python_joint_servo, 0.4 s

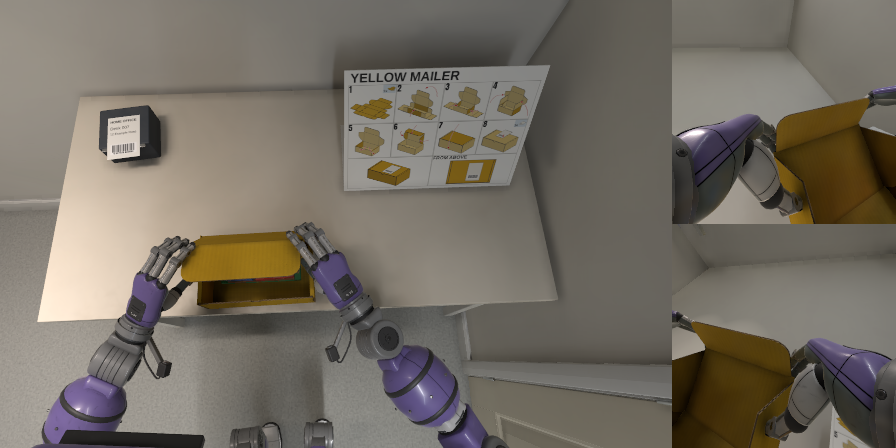R joints 32 46 -22 127 -29 -8 80, 515 -102 989, 71 56 -42, 42 15 90, 70, tips 14 4 124, 21 89 126, 4 89 126, -12 90 121. L joints 26 38 -15 125 20 0 23, 506 106 982, 75 -56 -36, -34 14 -93, 72, tips 14 -5 124, 21 -92 125, 4 -90 126, -12 -90 121. Torso joints 389. Base. Camera 316 -150 1721, 32 -3 -95, -6 -100 1
right.servo_j([0.563, 0.796, -0.376, 2.208, -0.512, -0.134, 1.394])
right.gripper.move(0.070)
right.move_thumb(0.014, 0.004, 0.124)
right.move_index(0.021, 0.089, 0.126)
right.move_middle(0.004, 0.089, 0.126)
right.move_ring(-0.012, 0.090, 0.121)
left.servo_j([0.449, 0.671, -0.265, 2.185, 0.344, 0.007, 0.397])
left.gripper.move(0.072)
left.move_thumb(0.014, -0.005, 0.124)
left.move_index(0.021, -0.092, 0.125)
left.move_middle(0.004, -0.090, 0.126)
left.move_ring(-0.012, -0.090, 0.121)
torso.move(0.389)
base.move(0.000, 0.000, 0.000)

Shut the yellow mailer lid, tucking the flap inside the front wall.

right.servo_j([0.298, 0.582, -0.168, 2.203, -0.680, 0.147, 1.258])
right.gripper.move(0.069)
right.move_thumb(0.017, 0.006, 0.125)
left.servo_j([0.304, 0.782, -0.242, 2.263, 0.295, 0.036, 0.351])
left.gripper.move(0.070)
left.move_thumb(0.017, -0.004, 0.125)
left.move_index(0.021, -0.087, 0.125)
left.move_middle(0.004, -0.090, 0.125)
left.move_ring(-0.012, -0.089, 0.121)
